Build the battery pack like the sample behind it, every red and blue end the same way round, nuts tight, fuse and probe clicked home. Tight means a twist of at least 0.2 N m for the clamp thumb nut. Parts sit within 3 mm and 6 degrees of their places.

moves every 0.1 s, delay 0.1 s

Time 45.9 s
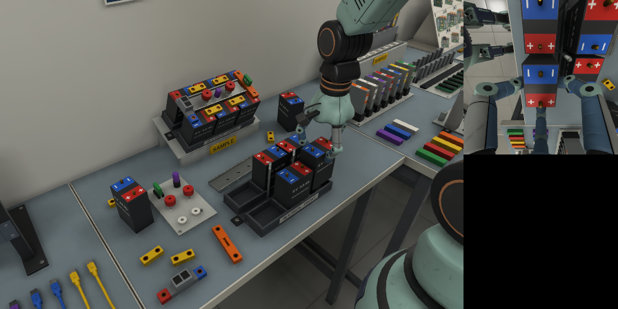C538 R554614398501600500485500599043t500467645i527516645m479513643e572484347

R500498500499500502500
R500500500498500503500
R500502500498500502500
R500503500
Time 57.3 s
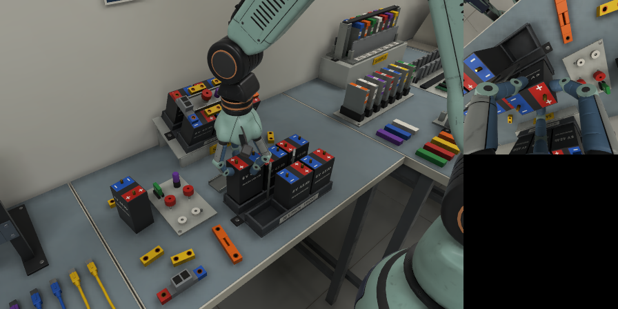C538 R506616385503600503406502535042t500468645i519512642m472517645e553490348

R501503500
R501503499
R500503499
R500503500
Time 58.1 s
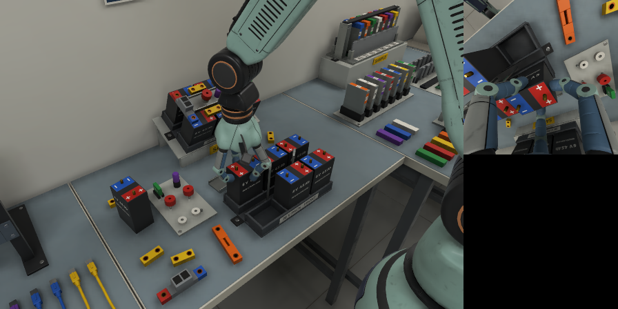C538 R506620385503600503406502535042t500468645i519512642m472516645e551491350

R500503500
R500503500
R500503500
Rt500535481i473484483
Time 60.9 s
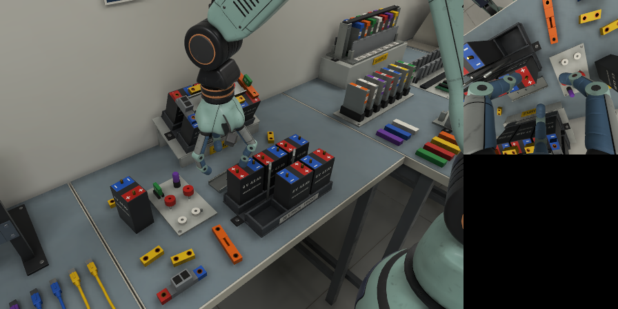C538 R495609383503600503403502524070t500457647i537521647m463521647e550490347

R448501490499485501500
R449501490499485501500
R448501490499484501500
R448502490499485501500
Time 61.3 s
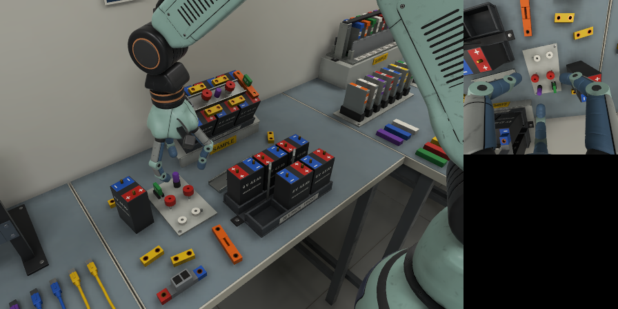C538 R472609380503600502400503501070t500457647i537521647m463521647e537498349

R449502490498485501500
R455501491499487501500
R465501493499490501500
R478503495500493501500
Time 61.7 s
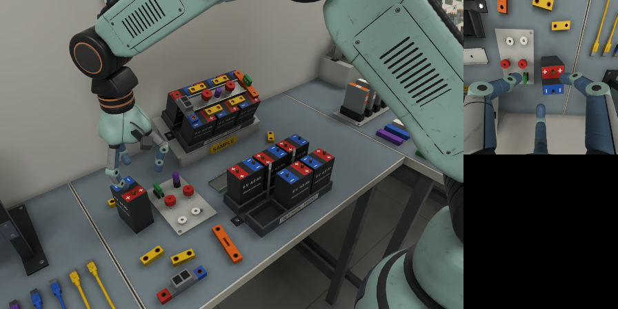C538 R451610376502600500402502480070t500457647i537521647m463521647e523510349

R489508497500496501500
R496508500
hold
hold
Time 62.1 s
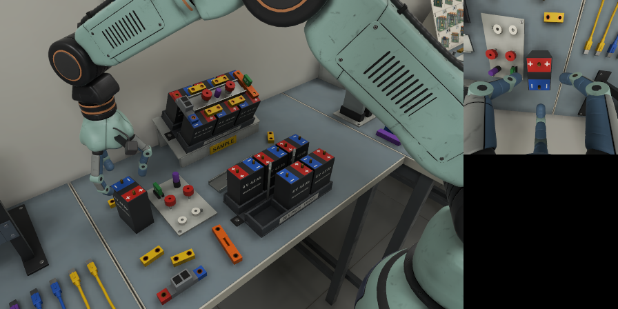C538 R444613375501600500404501473070t500457647i537521647m463521647e519515349

hold
R501507500500500501500
R502514501
R502519501
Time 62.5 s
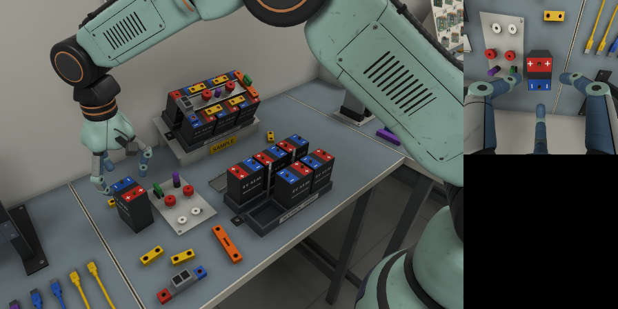C538 R444614375501600500404501473070t500457647i537521647m463521647e519515350

R501520500t500506500i495497500m505497500
R500518500500499500500t500512500i490494500m510494500
R500514500t500512500i490494500m510494500
R500507500t500505499i494497499m506497499
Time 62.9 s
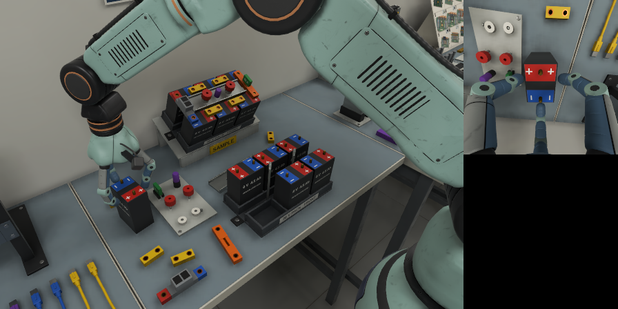C538 R445622376500600500404500472060t500462647i533519647m467519647e517517351

Rt500516494i480488491m520489491
Rt500530486i464478478m534480478
Rt500537480i457473468m538478471
hold
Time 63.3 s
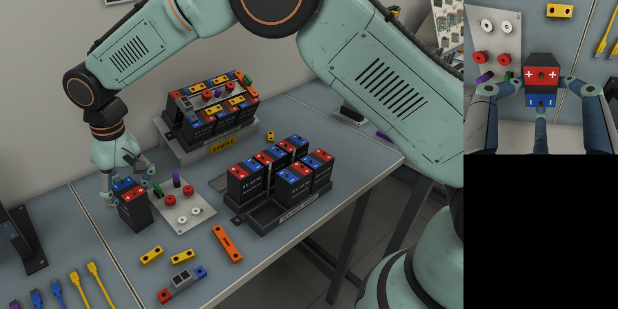C538 R445624376500600500404500472045t500468646i527518646m477513644e517518351

Ri460472469m536480473
R500498499t500534482i462472470
R500488499m536481474
R502475500500499500500i462471470
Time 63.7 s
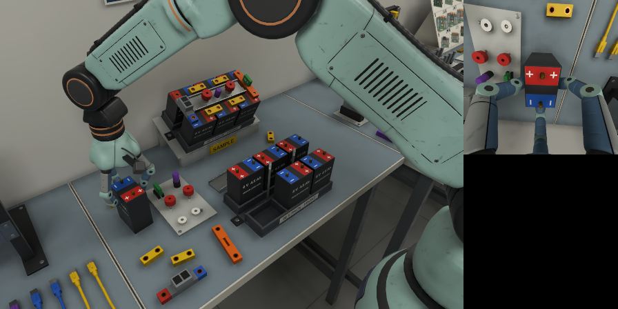C538 R445624376500600500404500472043t500469645i526518645m477512644e517518351

R509460500500495500500
R518450499500491500500
R532455499500483500500
R544466499500476500500
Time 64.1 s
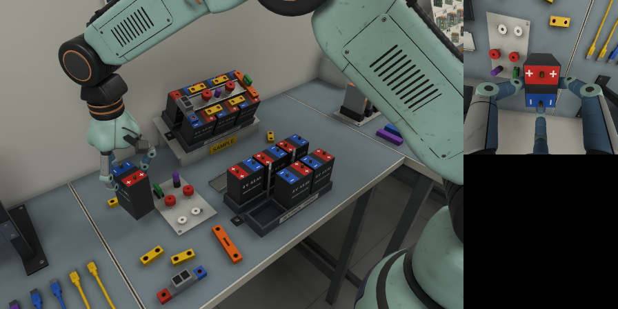C538 R448610375500600500406500465043t500469645i526518645m478513644e523510349

R552477498500471499500i462471470m535481475
R554481498500469499500
R555484498500469499500
R555485498500470499500
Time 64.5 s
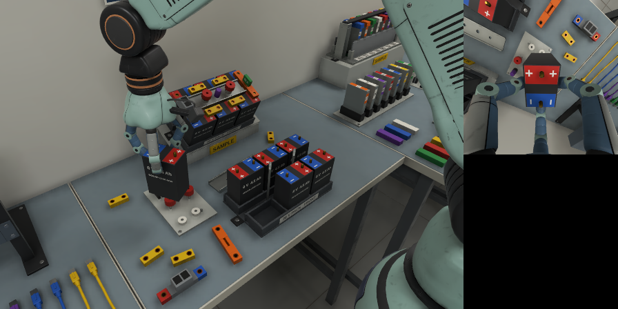C538 R469599374499600501428500431043t500469645i527517645m478513644e541494345

R555485498500469498500i462470470
R555485497500469498500
R555487498500469498500
R555492498500469499500
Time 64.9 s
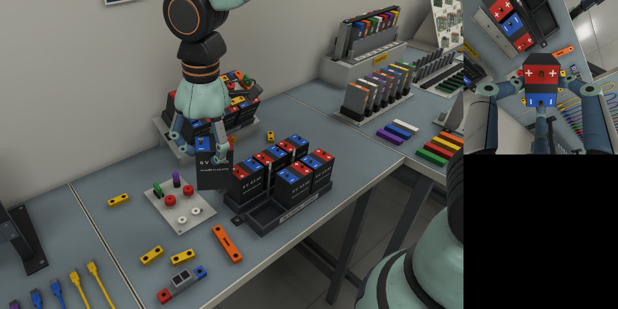C538 R493593372499600501466500406043t500468645i527517646m479513644e560485339

R550508498500471499500m533481476
R542525499500476499500
R528539500500483498500
R515544500500491498500
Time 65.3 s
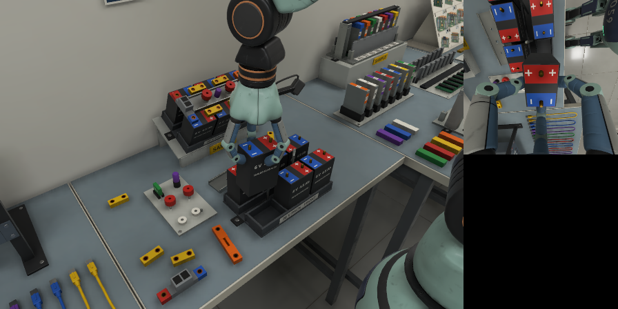C538 R514597370499600500507500400043t500468645i528517646m479513644e573481333

R506536500500496499500
R502523500i462470469m532481477
R501511499501500500500
hold
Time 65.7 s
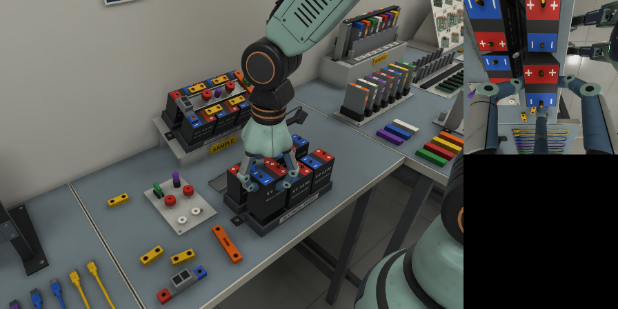C538 R518613370500600499516499401043t500468645i528517646m479513644e565483339

R500497500
hold
hold
hold
R500498500501500498500
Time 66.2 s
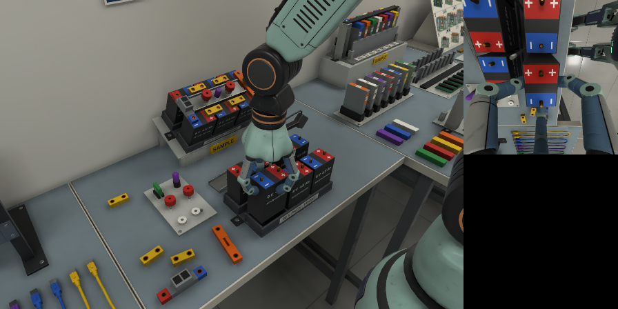C538 R518614370500600500516500401043t500468645i528516646m480513644e564484340

R501499501501501496500m531481478
R501500501501502496500
R500502501501501498500
R500504500
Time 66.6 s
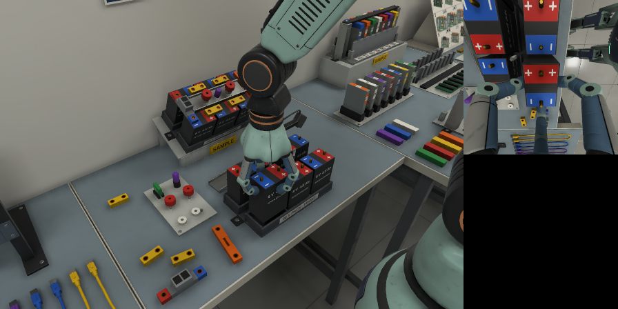C538 R519615370504600501515500401043t500468645i528516646m479513644e563484340

R501504499
R501503499
R500502500
R500503500t500535481i461469468m530482479
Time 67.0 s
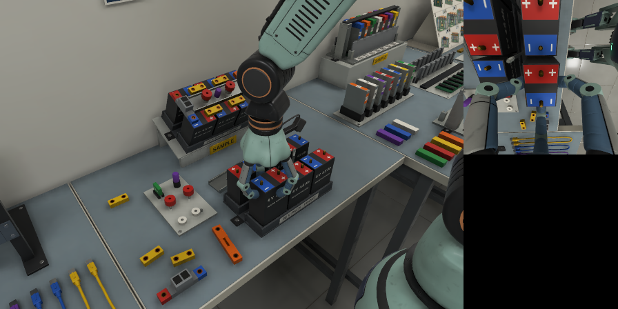C538 R519617370504600501515501401043t500468645i528516646m479513644e561485341

R500503500
R500503500
R500503500
R500503500
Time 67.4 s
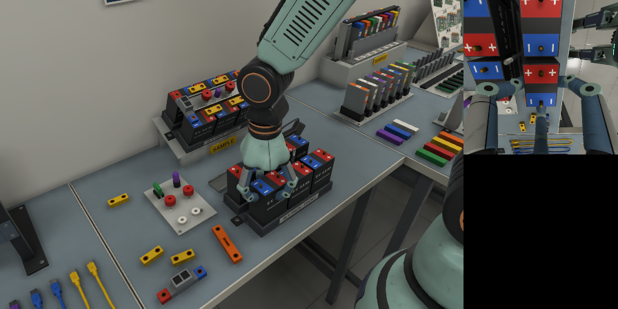C538 R519619370504600501515501401043t500468645i528516646m479513644e559486343

R500503500
R500503500
R500503500
R500502500
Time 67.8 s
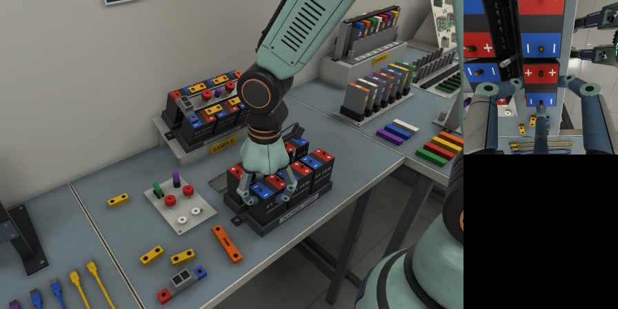C538 R519622370504600501515501401043t500468645i528516646m479513644e558487344

hold
Rt500536480i460469466m529482480
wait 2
R500498500
hold
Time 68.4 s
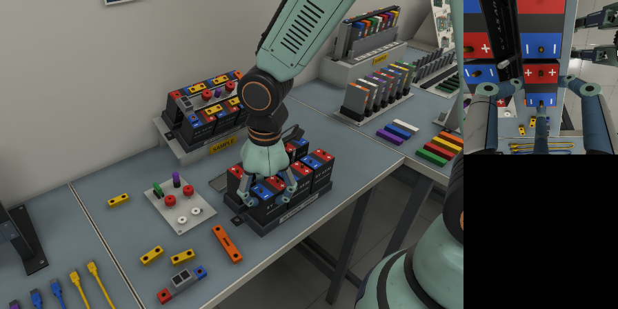C538 R519622370504600501515501401043t500468645i528516646m480513643e557487344

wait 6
R500500500t500526488i467476478m521486488
Rt500508498i490492497m507496498
Rt500499500i501500500m499501500
Rt500497500i503501500m498502500
Ri502501500m498502500
hold
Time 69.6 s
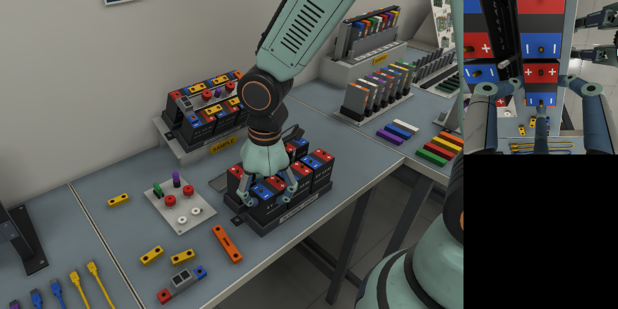C538 R519622370504600501515501401048t500465646i531518646m478514644e557487344

Rt500495500i504502500m492504501
R500497500t500494501m490505502
R500493500t500496501m490504502
R500484500m494503502
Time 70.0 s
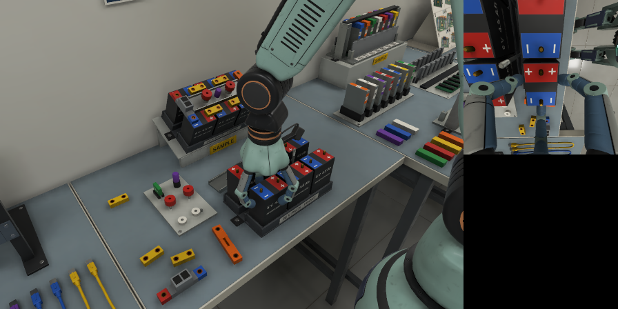C538 R519621370504600501515501401061t500460646i534520646m470518645e557487344

R499477499m496502501
R495475497499501500500
R489480494499503500500i499500500m501499500
R479492489499505500500t500504499i494497499m507496499
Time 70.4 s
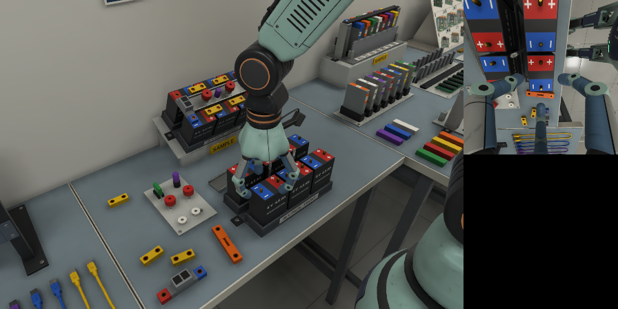C538 R517612369504600501513500401065t500459646i535520646m465520647e563484340

R469504484499507500500t500501500i499500500m501499500
R460512480499509500500
R454514478499511500500
R452515476499511500500m498501500
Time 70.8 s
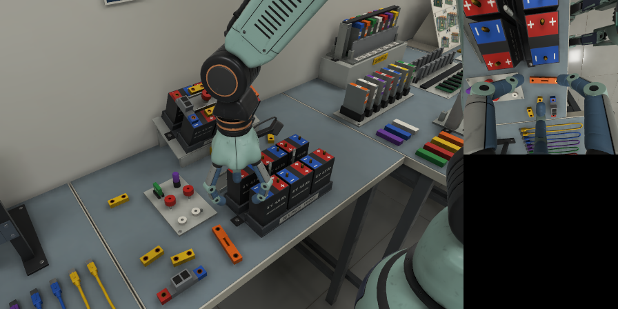C538 R503614363504600500502499400061t500461646i533519646m467519646e556486340

R452515475499511500500
R453515476499511501500
R453515477498511501500
R455514477498511501500
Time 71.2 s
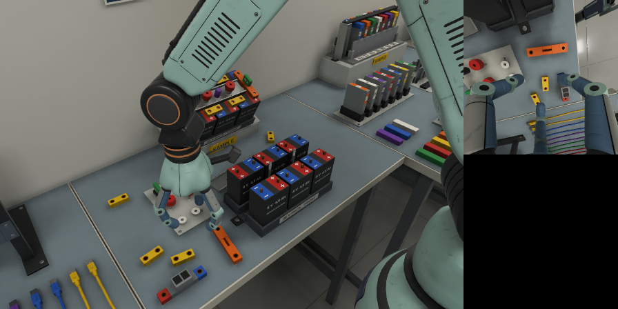C538 R482621353505600498485499401063t500460646i534520646m466520646e540494341

R460513479499510500500
R469513484499508500500
R479514489499505501500
R489516495
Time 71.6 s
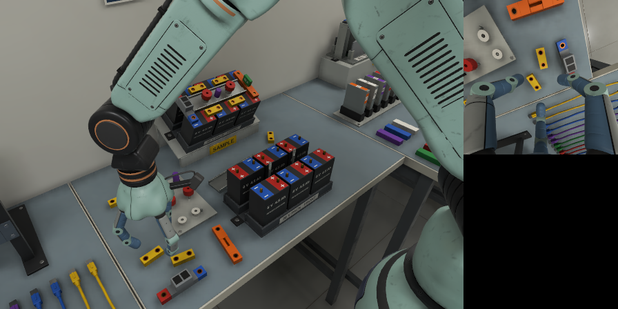C538 R466627346505600496472497404063t500460646i534520646m466520646e526503339

R496515499
R500509500
R501503500
hold
